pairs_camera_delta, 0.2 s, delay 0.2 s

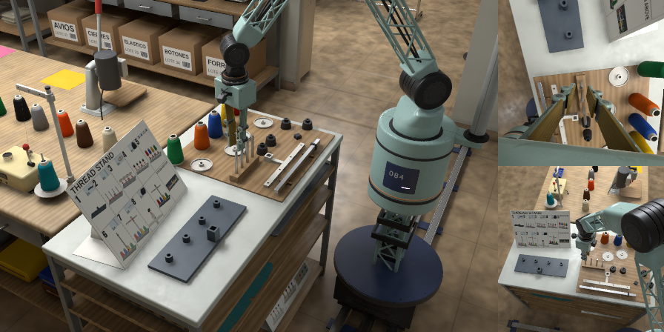R -44 -86 1808, 0 81 58, -72 -40 57, 32. Camera 1155, 0 -81 -58

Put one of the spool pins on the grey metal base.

position x=-1 y=+15 z=+10 rotation rx=-0.1 ry=+0.0 rz=+0.1
